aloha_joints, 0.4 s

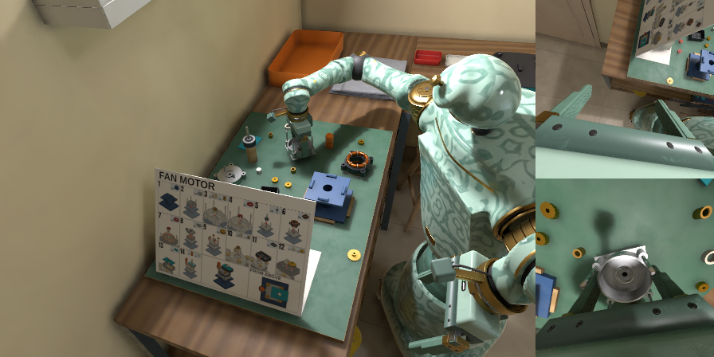R joints 86 75 -66 113 -133 120 -13, 462 -385 883, -1 1 -100, 15 -99 -1, 83. L joints 140 83 -75 122 -108 124 -25, 401 340 1135, 43 -26 -86, -50 -87 1, 110. Torso joints 203. Base. Camera 621 569 1728, -2 -70 -72, -98 14 -11
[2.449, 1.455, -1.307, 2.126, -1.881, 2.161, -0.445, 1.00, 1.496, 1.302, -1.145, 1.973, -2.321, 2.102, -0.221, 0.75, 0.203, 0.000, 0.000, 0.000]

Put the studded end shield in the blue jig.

[2.448, 1.456, -1.307, 2.126, -1.880, 2.160, -0.445, 1.00, 1.706, 1.105, -1.174, 2.105, -2.334, 2.341, -0.400, 0.66, 0.203, 0.000, 0.000, 0.000]
